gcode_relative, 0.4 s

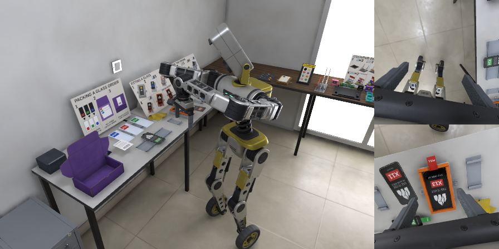R 31 -572 146, 0 1 -100, 90 43 0, 80. L 403 -5 356, 0 0 -100, 0 -100 0, 110. Base. Camera 990 938 1021, -46 -71 -53, -84 54 0

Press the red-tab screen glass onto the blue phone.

M2
